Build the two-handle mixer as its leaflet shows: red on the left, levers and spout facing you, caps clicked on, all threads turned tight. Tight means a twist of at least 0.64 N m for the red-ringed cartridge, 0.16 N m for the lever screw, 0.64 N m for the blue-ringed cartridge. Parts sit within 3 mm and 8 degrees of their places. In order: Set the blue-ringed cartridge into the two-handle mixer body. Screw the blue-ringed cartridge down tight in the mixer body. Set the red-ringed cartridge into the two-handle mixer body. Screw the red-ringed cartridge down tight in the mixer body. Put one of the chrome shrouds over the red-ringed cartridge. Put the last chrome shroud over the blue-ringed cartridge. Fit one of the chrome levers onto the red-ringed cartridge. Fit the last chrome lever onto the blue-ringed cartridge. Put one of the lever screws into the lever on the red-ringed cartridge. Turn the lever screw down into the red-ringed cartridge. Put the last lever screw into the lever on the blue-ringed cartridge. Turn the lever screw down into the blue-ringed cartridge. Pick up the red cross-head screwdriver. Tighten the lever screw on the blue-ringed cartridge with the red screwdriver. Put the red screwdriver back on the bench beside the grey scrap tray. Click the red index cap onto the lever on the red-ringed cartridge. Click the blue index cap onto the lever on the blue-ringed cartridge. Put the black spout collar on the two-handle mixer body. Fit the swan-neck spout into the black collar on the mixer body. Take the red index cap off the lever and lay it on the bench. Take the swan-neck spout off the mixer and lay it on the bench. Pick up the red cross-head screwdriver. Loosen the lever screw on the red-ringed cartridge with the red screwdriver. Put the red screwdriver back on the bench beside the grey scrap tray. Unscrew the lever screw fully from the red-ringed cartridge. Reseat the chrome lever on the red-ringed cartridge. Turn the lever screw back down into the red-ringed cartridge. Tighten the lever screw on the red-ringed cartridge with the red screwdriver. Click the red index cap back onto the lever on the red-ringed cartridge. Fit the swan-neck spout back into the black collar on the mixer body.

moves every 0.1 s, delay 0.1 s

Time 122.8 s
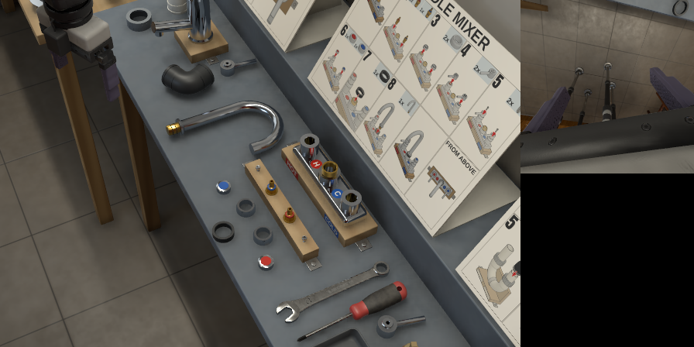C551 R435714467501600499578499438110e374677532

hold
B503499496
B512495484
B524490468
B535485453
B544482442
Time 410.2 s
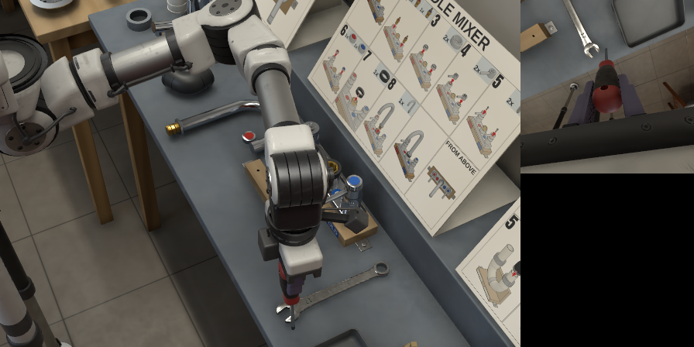C551 R515741391500600500527500404031e493695478

hold
R500501500500500500504
R500505500
R500510500
R500508500
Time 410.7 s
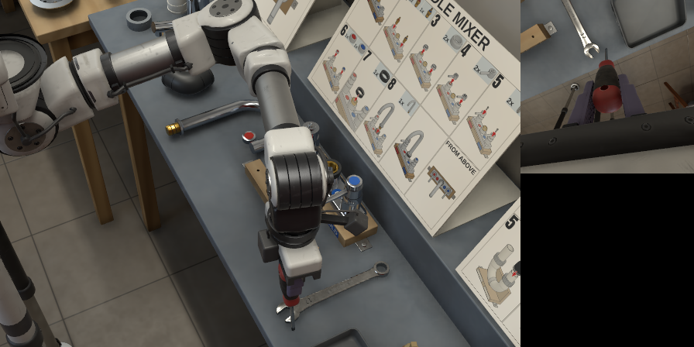C551 R514742390500600500527500404031e493695478

hold
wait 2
R500502501
hold
hold
R500502500
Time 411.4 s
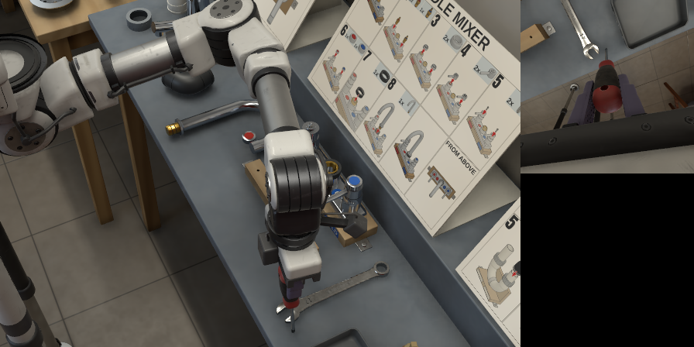C551 R514743391500600500527499404031e493696478

R508502503
R523503507
R535505511
R539508512500500499504
R538512511
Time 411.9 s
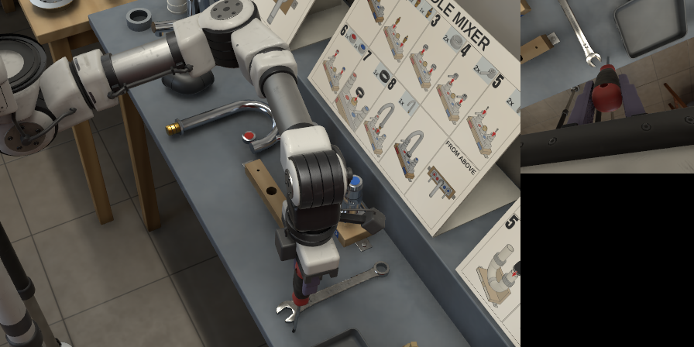C551 R522744393499600499527500404032e493697478

R537516511
R535520510
R533523509
R530526508
R529528508
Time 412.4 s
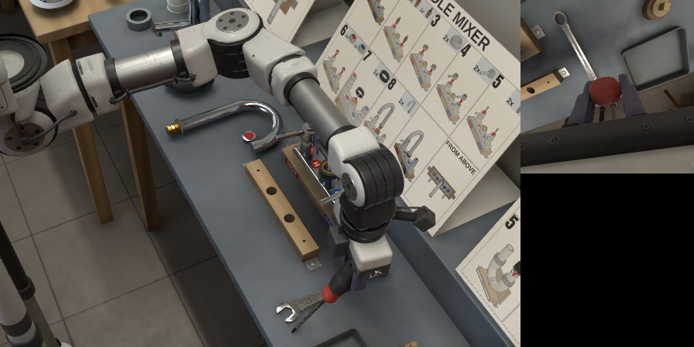C551 R541751398499600499527500404032e495702476

R527530508500499499500
R524532507
R520533505
R517534505
R514534504
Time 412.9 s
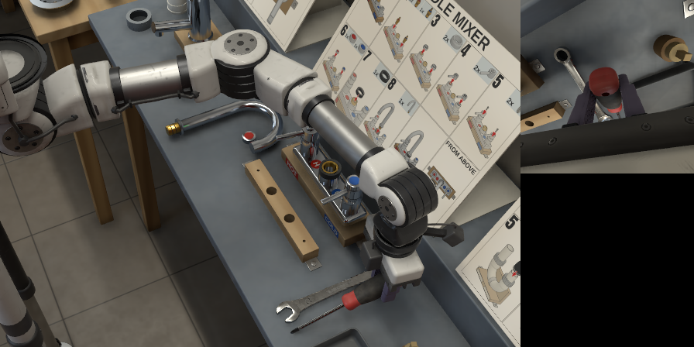C551 R553767402499600500527500404032e497710473

R510532503
R506526501
R504517501
R502509500
R501504500
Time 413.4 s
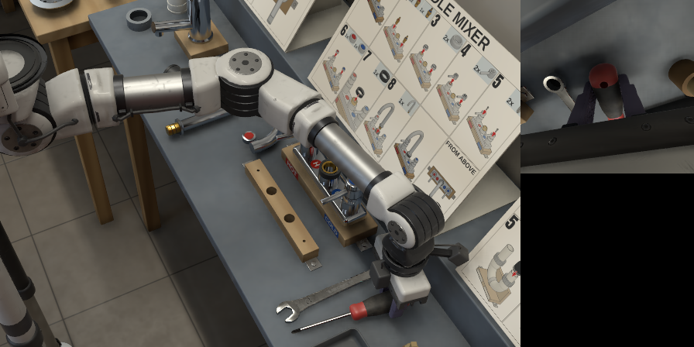C551 R558781403499600500527500404032e497717471

R501501500
hold
hold
R500500500500500499511
hold
hold
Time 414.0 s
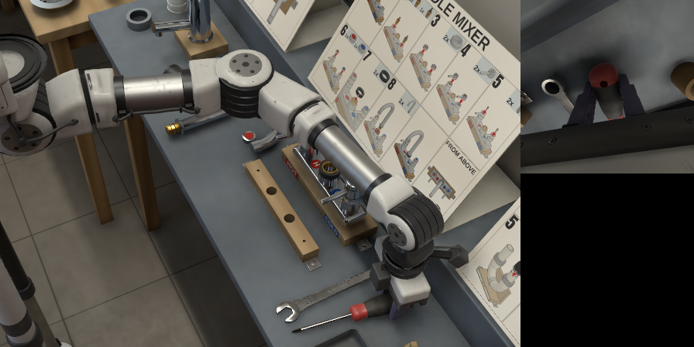C551 R558782403500600500527500404032e497718471

hold
R500491500
R500475500
R498457505500503500500
R494445513500506500500
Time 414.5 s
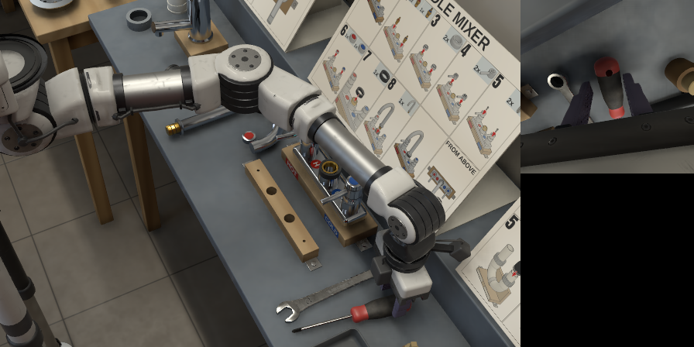C551 R558775403500600500527500404042e497715471

R490444525500508500494
R484453539500509500500
R479465551500510501500
R477476558501510501500
R476484562501510501500
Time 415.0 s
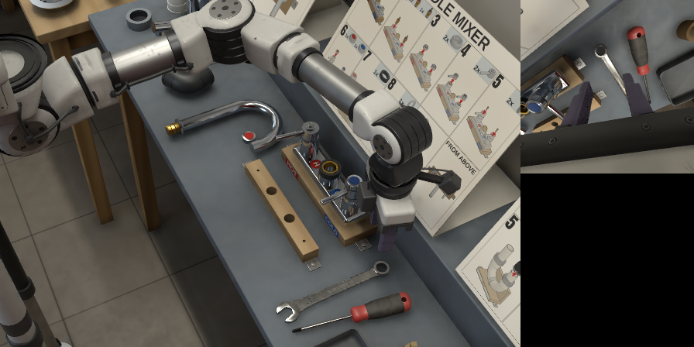C551 R551751421501600499512499401039e491703487

R475490563500509501494
R474493564500509501500
R474494564500510501494
R474495563500510501500e460505543
R475496563500509501496e459507539
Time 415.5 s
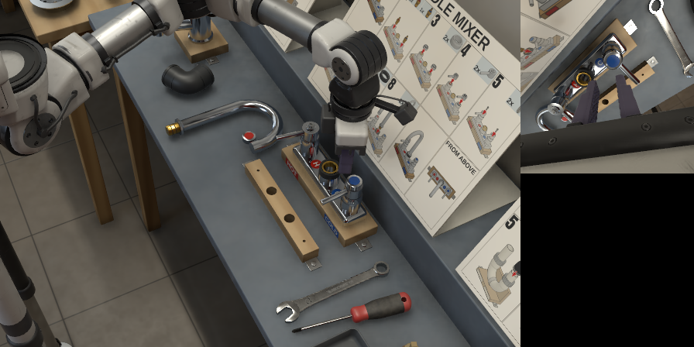C551 R538746454501600500494500400024e474700513

R476498559500509501500
R479500552500508501500
R484506538501506501500
R492512522501504500500
R497512509
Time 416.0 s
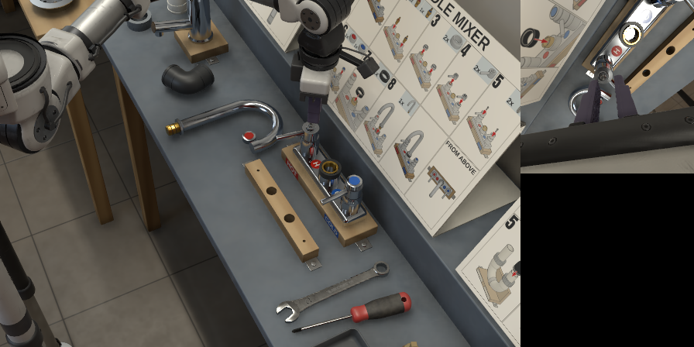C551 R528746480500600500481500402020e455704529

hold
hold
hold
R500507499
R500514499
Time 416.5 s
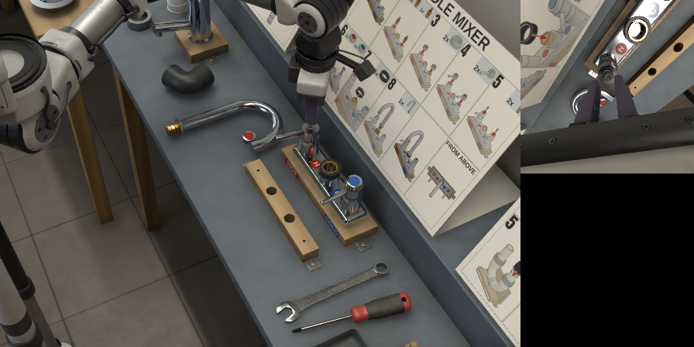C551 R528749481501600500480500402020e453705530

R500516500
R500513500
R500507500
hold
R500500500
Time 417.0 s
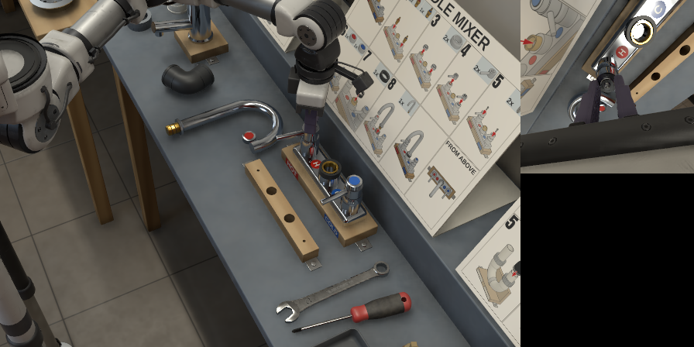C551 R528755481501600500480500402020e453708531

R500500500500500500480
hold
hold
hold
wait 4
R500500500500475500500
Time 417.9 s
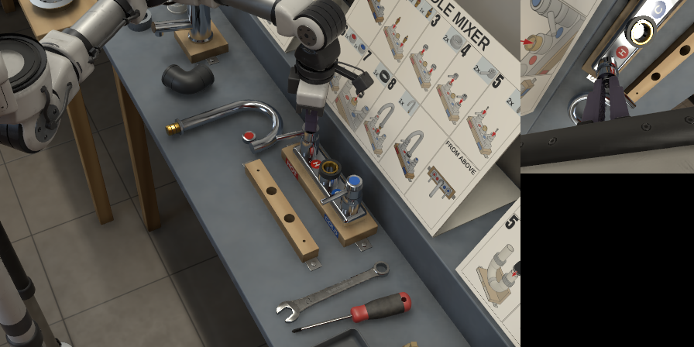C551 R528755481501600500480500402008e453708531

R500500500500450500500
R500500500500439500500
R499500500500438500500
R499500499500438500500e499496500
R499500499500438500500
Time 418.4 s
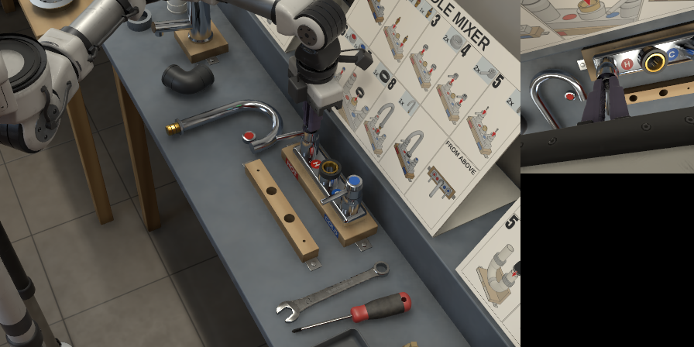C551 R528755481500600500564500423008e452705531

R500500499500438500500
R500500499500437500500
R500500498500437500500
R500500498500438500500
R500500498500438500500
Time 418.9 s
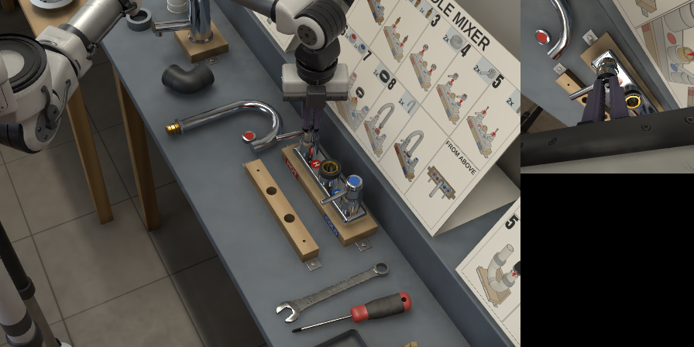C551 R527755481500600500599500513008e452702531

R501500498500438500500e499492499
R501500498500437500500
R501500498500437499500
R501500498501438499500
R502500498500438499500e499491498
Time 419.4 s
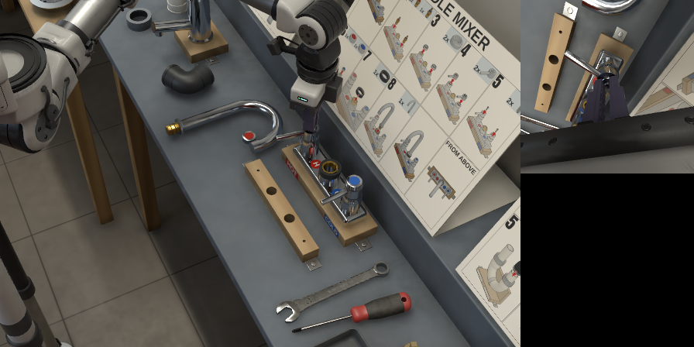C551 R527755481499600500531500595008e451696530

R502500498500438500500
R502500499500438499500
R502500499501438499500
R502500499501437499500
R502500499500437500500e499487496
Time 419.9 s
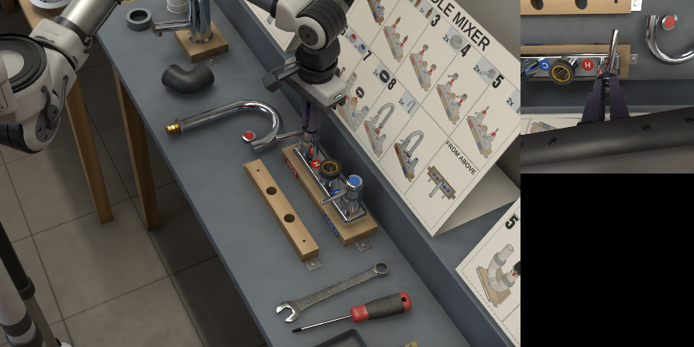C551 R527755480500600500428500570008e450690528

R502500499500438499500e500497499
R502500500501438499500e500502501
R501500500501442500510
R501500500500462500507
hold
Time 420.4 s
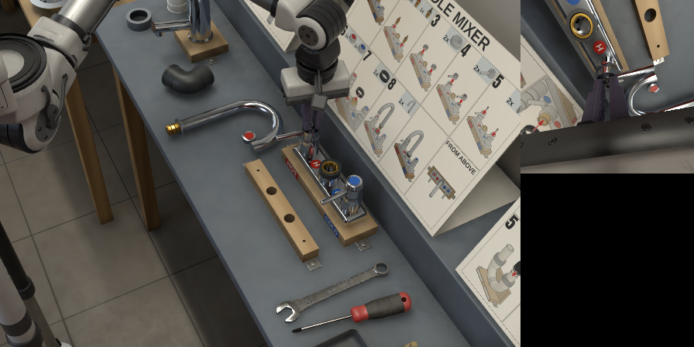C551 R527755480500600500405500468008e450687527

hold
R500500500500500500500
hold
hold
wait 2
R500500500500525500500
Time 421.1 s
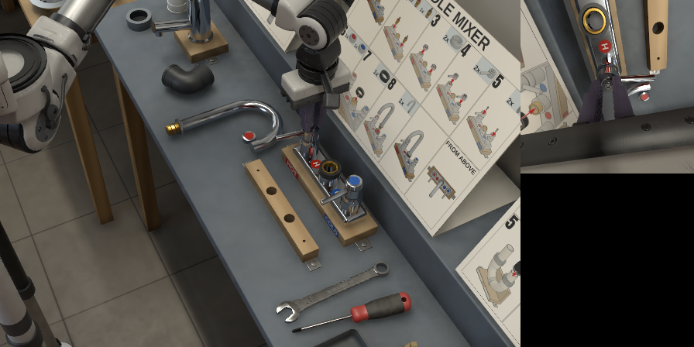C551 R528755480500600500411500455015e450686527

R500500500500550500500
R500500500499562500500
R500500500499562500500
R500500500500562500500
R500500500500562500500
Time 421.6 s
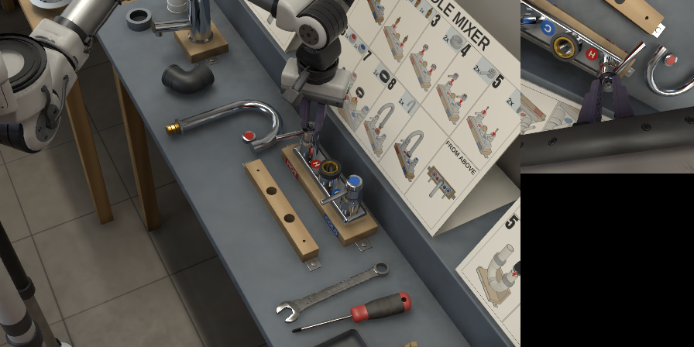C551 R528755480500600499409500542015e450691529

R500500499499563500500
R500500500499563500500
R500500500500562500500
R499500500500562500500e502514502
R499500500500563500500
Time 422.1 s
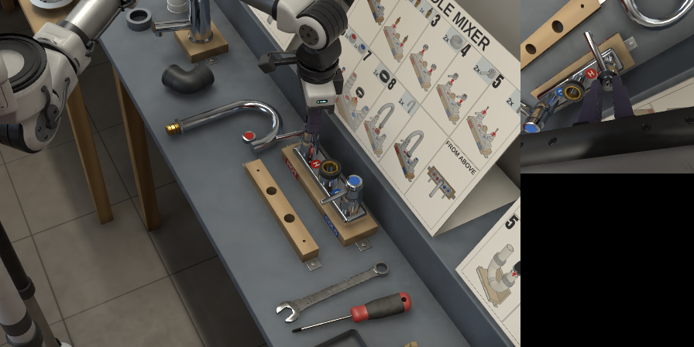C551 R528755480500600500509500600015e452699530

R500500500499563500500
R500500500499562500500
R500500500500562500500
R500500500500562500500
R500500500500562500500
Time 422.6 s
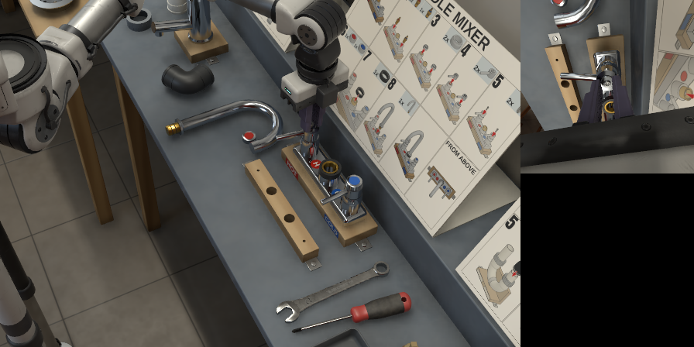C551 R527754480500600500589500545015e452703531

R500501501500563501500
R500500501500563501500
R500500500499562500500
R500500500499562500500
R500501500500562500500
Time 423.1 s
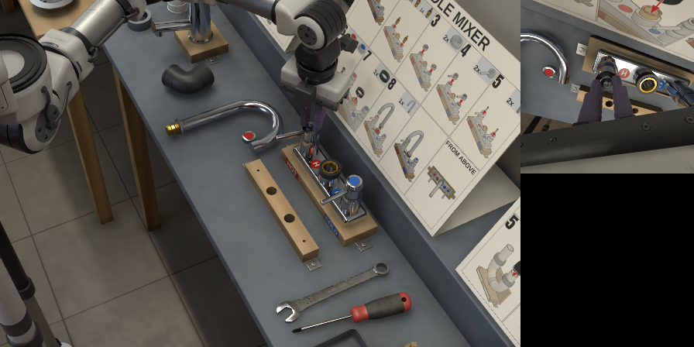C551 R527755480500600500572500431015e452707531

R501500500500563500500
R501500500500563500500
R500500500500558500485
R500500500500537500500
R500500500500515501500
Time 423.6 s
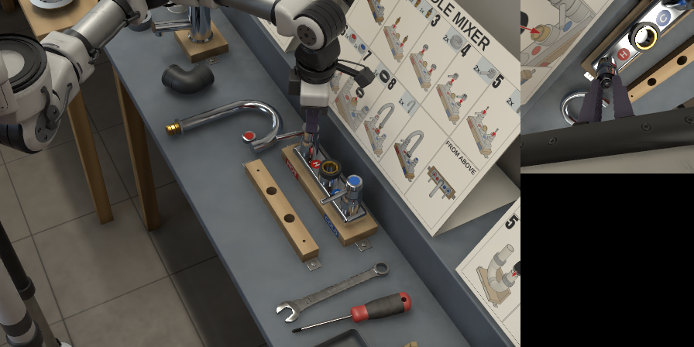C551 R528755480501600500485500401015e453709531

hold
R500500500500500500500
hold
hold
hold
R500500500500475500500
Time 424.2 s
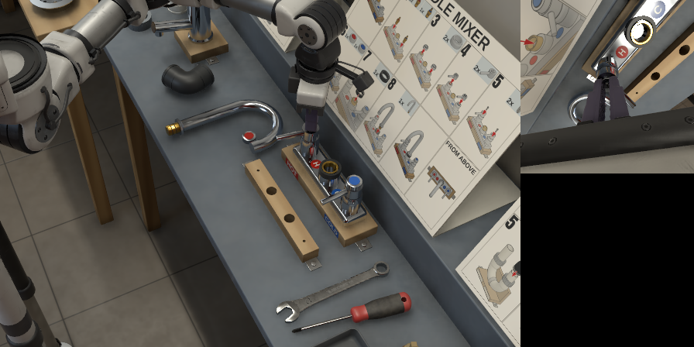C551 R528755481500600500480500402008e453710531

R500500500500450500500e500499500
R499500500500439500500
R499500500500438500500
R499500499501438500500
R499500499501438500500
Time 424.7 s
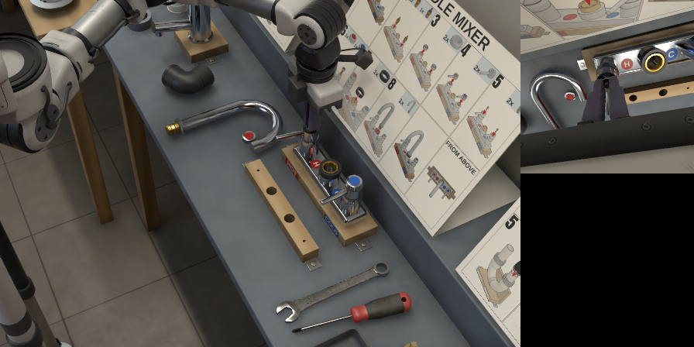C551 R528755481500600500555500416008e453708531

R500500499500438500500
R500500498500437500500e499496500
R500500498500437500500
R500500498500438500500
R500500498500438499500
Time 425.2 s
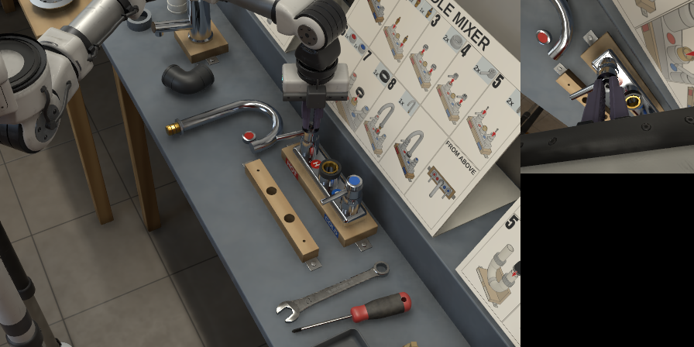C551 R527755481500600501599500513008e452705531

R501500498500438499500
R501500498500438499500
R501500498500437500500e500494499
R502500498500437499500
R502500498500438499500
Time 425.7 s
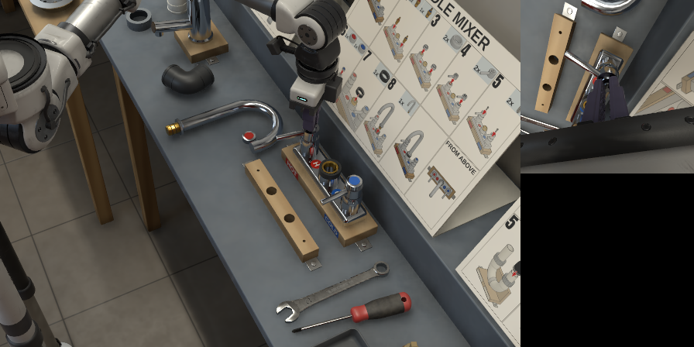C551 R527754481499600500531500595008e452700530

R502500498500438499500
R502500499500438499500
R502500499501437499500
R502500499501437499500e499488497
R502500499500438499500
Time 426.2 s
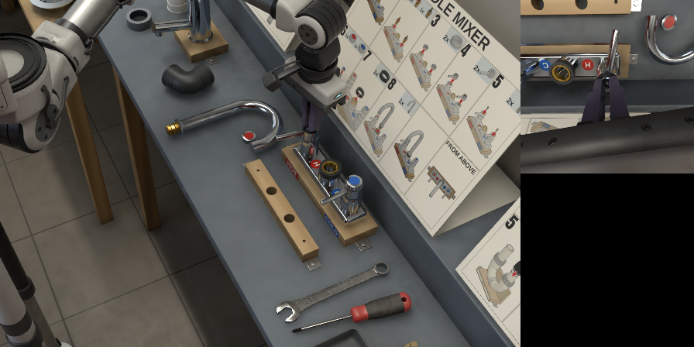C551 R527754480499600500428500570008e451694529

R502500500500438499500
R502500500500437500500
R501500500501441500510e499487496
R501500500501463500507
R501500500500486500500
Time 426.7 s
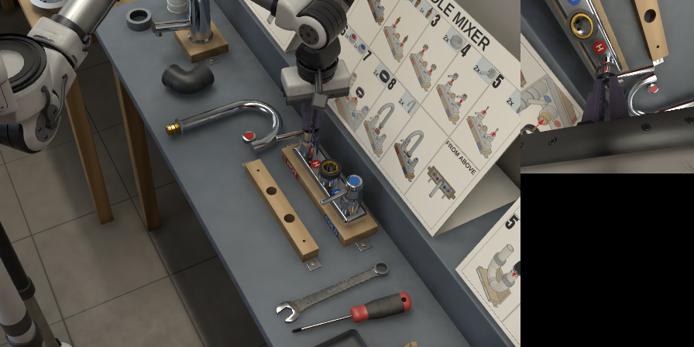C551 R527754480500600500406500467008e450687527

hold
hold
hold
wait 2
R500500500500524500500
R500500500500549500500
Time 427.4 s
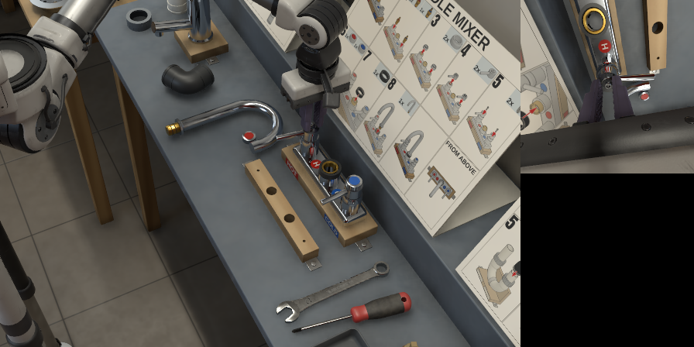C551 R528754480500600499410500456015e450687527

R500500500500562500500
R500500499499563500500
R500500500499562500500
R500500500499562500500
R499500500500562500500
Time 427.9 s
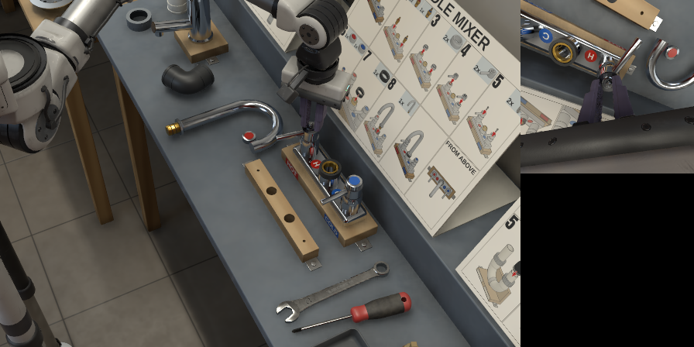C551 R528754480500600499415500552015e451693529

R500500500500563500500
R500500500500563500500
R500501500499562500500
R499500500499562500500
R499500500499563500500
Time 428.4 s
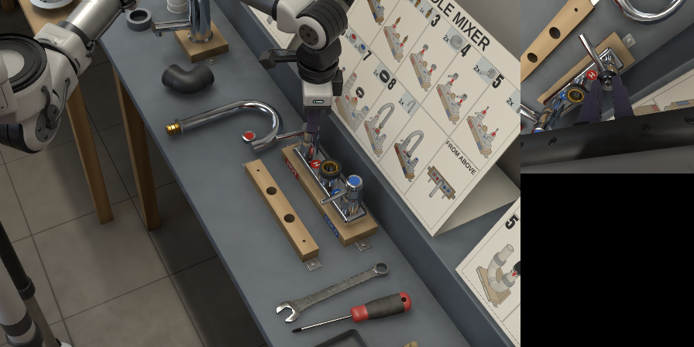C551 R528754480500600500520500598015e452700530

R500500500500563500500
R500500500500562500500
R500500500500562500500
R500500500500562500500
R500501500500563500500
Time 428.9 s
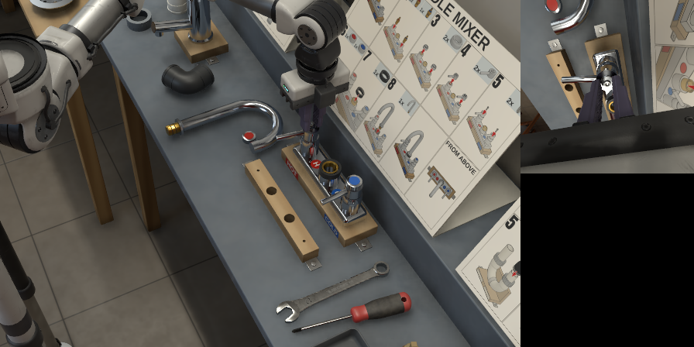C551 R527754480500600500594500535015e452703531

R500500500499563501500
R500500501499562501500
R501500501500562500500
R500500500500562500500
R500500500500563500500
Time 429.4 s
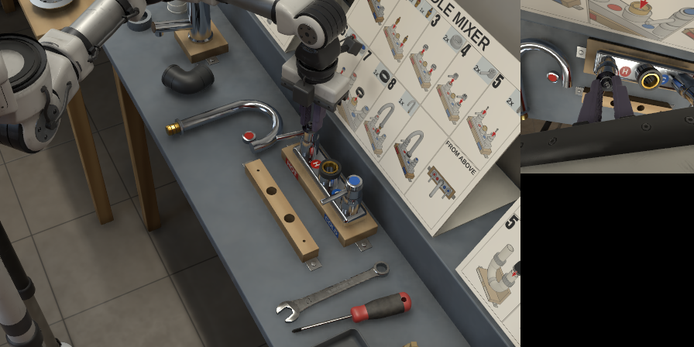C551 R528754481500600500572500431015e452707531

R500500500500563500500e503509499
R501500500500558500485
R500500500500537500500
R500500500500515500500
hold
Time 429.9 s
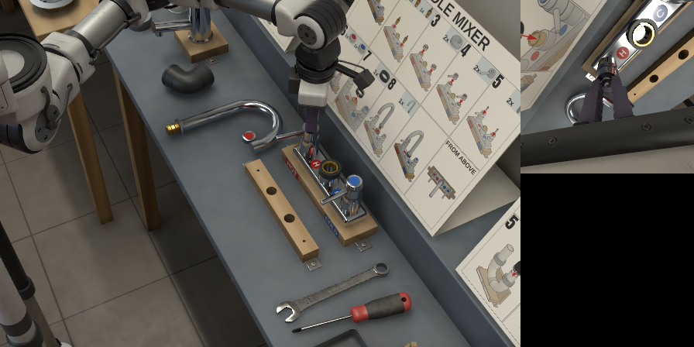C551 R528754481501600500482500402008e453710531

hold
hold
R500500500500475500500
R500500500500450500500
R499500500500438500500
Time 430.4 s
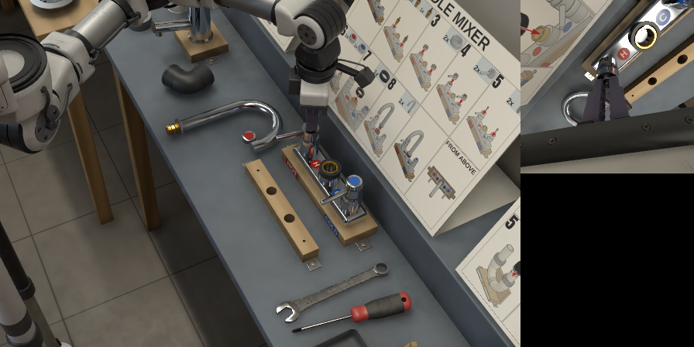C551 R528754481501600500503500400008e453710531

R499500500500438500500
R499500499500438500500
R499500499500438500500e501497499
R499500499500437500500
R500500498500437500500
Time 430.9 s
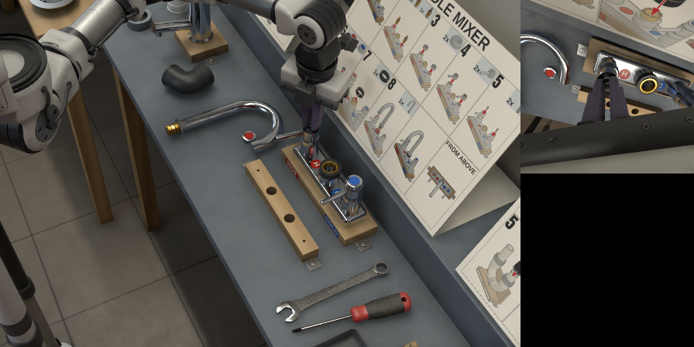C551 R528754481500600500591500458008e452707531

R500500498500438500500
R500500498500438500500
R500500498500438500500
R501500498500438500500e500494499
R501500498500438499500
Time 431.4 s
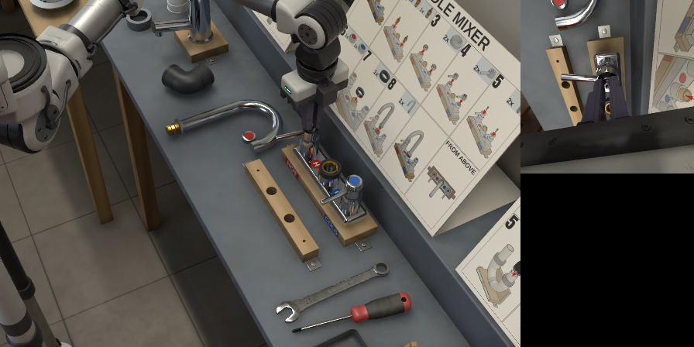C551 R527754481499600501577500564008e452703531

R501500498500437499500
R502500498500437499500
R502500498500438499500
R502500498500438499500e499492499
R502500499500438499500
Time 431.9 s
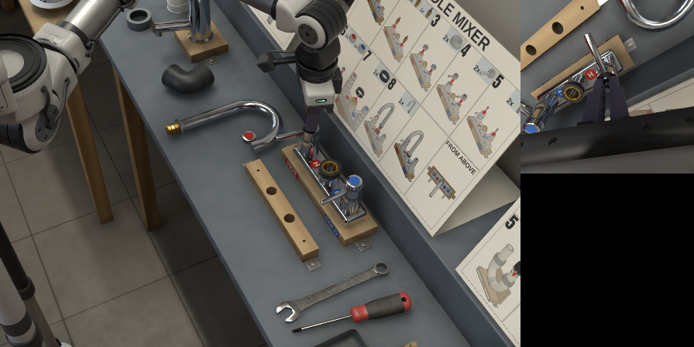C551 R527754481499600500476500597008e451698530

R502500499501438499500
R502500499501437500500
R502500499500437500500
R502500500500438499500e498489497
R502500500501438499500
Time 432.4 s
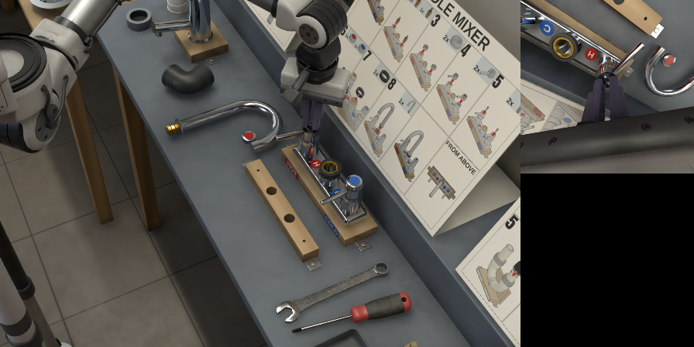C551 R527754480500600499400500510008e450691528

R501500500501442500510
R501500500500462500507
R501500500500485500500
hold
hold
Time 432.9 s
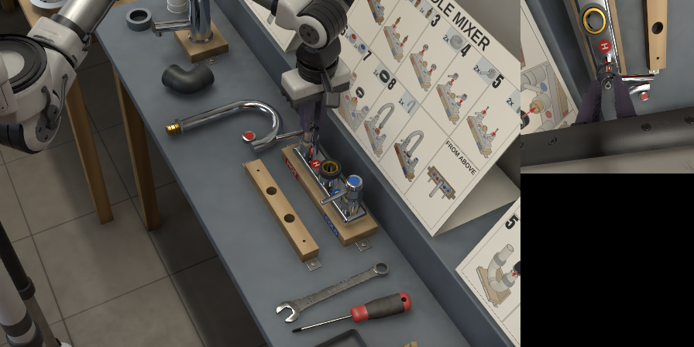C551 R528754480500600499411500455016e450687527

hold
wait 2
R500500500500525500500
R500500500500550500500
R500500500500561500500
R500500499499562500500
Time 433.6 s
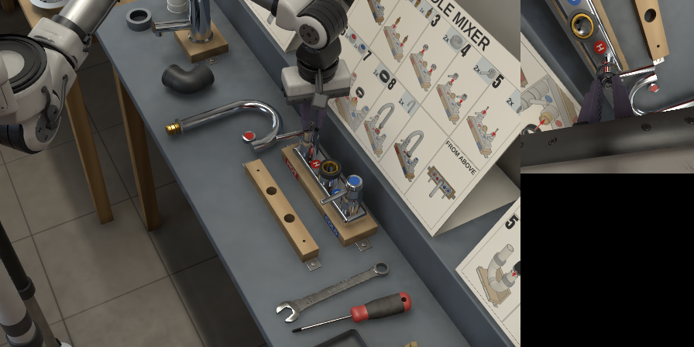C551 R528754480500600500400500499015e450690528

R500500500499563500500
R500500500499563500500
R499500500500562500500
R500500500500562500500
R500500500500562500500
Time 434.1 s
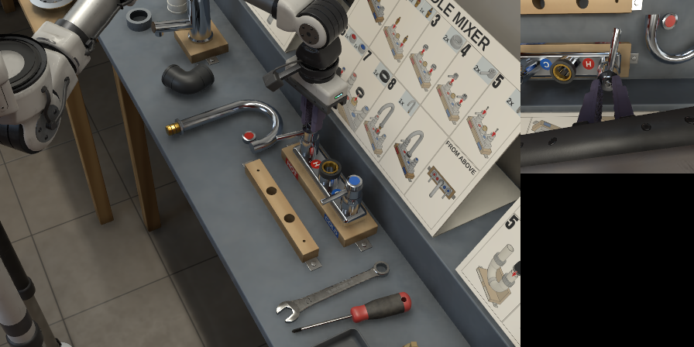C551 R528754480500600500446500584015e451696529

R500501500499562500500
R499500500499563500500
R499500500499563500500
R500500500500562500500
R500500500500562500500
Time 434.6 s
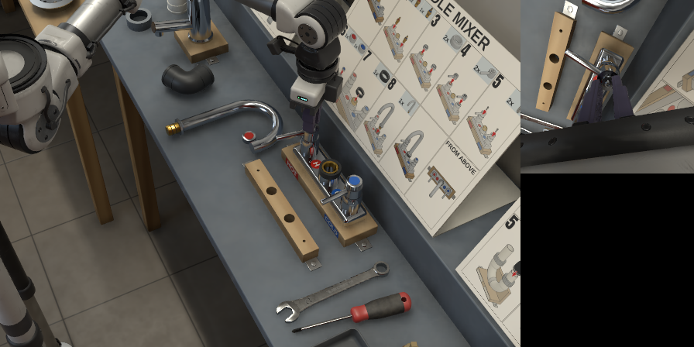C551 R527754480500600500552501585015e452701530

R500500500500563500500
R500500501500563500500
R500500501500562500500
R500500500499562501500
R500500500500562501500
